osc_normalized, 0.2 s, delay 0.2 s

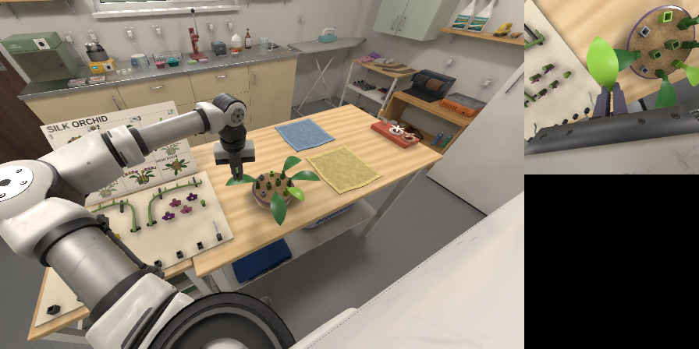R 661 -158 160, 0 0 -100, -32 -95 0, 7. Base. Camera 242 -36 606, 62 -31 -72, -45 -89 0

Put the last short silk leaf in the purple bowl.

[0.067, -0.319, -0.081, -0.011, 0.007, -0.019, 1.00, 0.000, 0.000, 0.000]
